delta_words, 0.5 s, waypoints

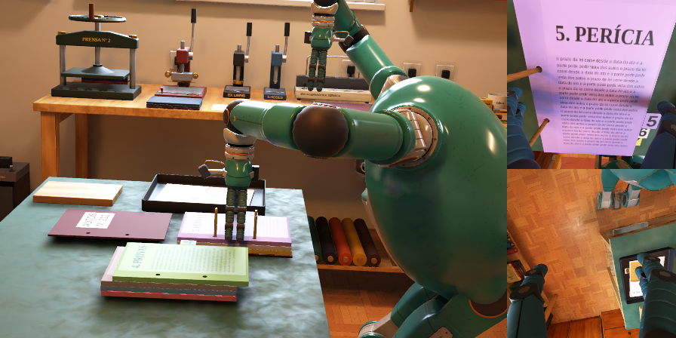R 189 257 1961, 0 100 0, -21 0 -98, 126, tips 0 -75 146, 12 74 147, -12 74 147. L -13 504 1463, -1 100 -1, 1 1 100, 126, tips 0 97 130, 12 -97 132, -12 -97 132. Base. Camera 538, 1 25 97, 100 -5 0

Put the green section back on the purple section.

R left 1 near 1 tipaway 0 L up 80 near 10 tipaway 0t500501499i500499500m500499500 B500500500
